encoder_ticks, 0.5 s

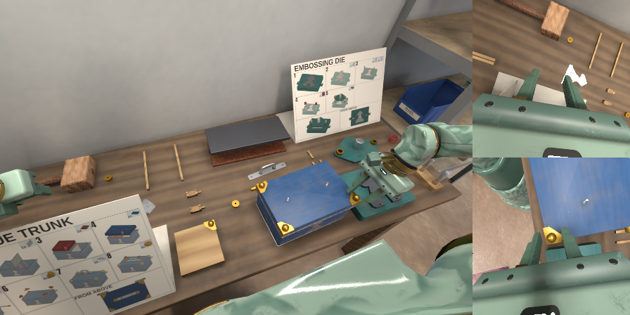R joints 44 91 -84 103 -83 56 -113, 267 -442 955, 0 40 -92, 100 3 1, 36. L joints 104 62 -123 118 -146 66 59, 475 312 1072, 49 5 -87, 10 -99 0, 44. Torso joints 471. Base. Camera 100 -26 1502, 58 -21 -78, -34 -94 0
2554,3086,1095,3215,1106,2682,765,36,3227,2751,645,3396,386,2804,2722,44,471,0,0,2048

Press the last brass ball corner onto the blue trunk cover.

2571,3121,1126,3281,1066,2713,837,36,3226,2751,645,3395,386,2804,2723,44,471,0,0,2048
